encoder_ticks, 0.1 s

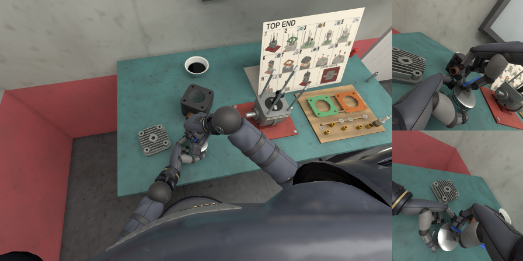R joints -1 21 -30 125 17 -80 4, 377 -96 76, -8 -6 -99, 82 57 -10, 6, tips 14 38 124, 24 58 125, 7 59 125, -10 43 56, -22 42 51. L joints -15 9 -39 93 9 -1 66, 363 -99 31, 17 -93 -33, -98 -18 0, 56, tips 14 -10 124, 24 -80 126, 6 -81 125, -10 -43 56, -22 -42 51. Torso joints 724. Base. Head -16 63. Camera 112 -20 687, 43 -12 -89, -27 -96 0
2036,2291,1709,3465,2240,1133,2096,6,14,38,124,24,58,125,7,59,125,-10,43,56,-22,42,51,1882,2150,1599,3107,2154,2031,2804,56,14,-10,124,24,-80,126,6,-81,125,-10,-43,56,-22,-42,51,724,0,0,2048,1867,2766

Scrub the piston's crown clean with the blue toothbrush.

2039,2302,1720,3455,2259,1143,2089,0,18,57,116,22,47,121,6,50,121,-11,43,55,-22,42,51,1886,2145,1598,3101,2153,2031,2803,41,17,-44,117,23,-65,123,6,-65,122,-10,-43,56,-22,-42,51,724,0,0,2048,1867,2766
